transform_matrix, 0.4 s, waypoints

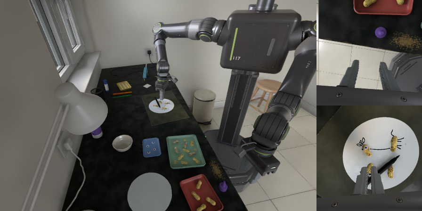R 213 -469 42, 9 -4 -100, 100 4 9, 6. L 638 54 103, 6 -3 -100, -76 -65 -2, 39. Camera 1056 -58 632, -73 -38 -57, -43 90 -5
right matrix: -0.034 0.995 0.091 0.213 0.999 0.037 -0.035 -0.469 -0.038 0.090 -0.995 0.042; gripper: 0.006
left matrix: 0.643 -0.764 0.057 0.638 -0.763 -0.645 -0.034 0.054 0.063 -0.021 -0.998 0.103; gripper: 0.039

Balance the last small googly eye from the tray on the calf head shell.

right matrix: -0.124 0.972 0.200 0.209 0.988 0.140 -0.068 -0.476 -0.094 0.189 -0.977 0.030; gripper: 0.007
left matrix: 0.643 -0.764 0.057 0.639 -0.763 -0.645 -0.034 0.054 0.063 -0.022 -0.998 0.103
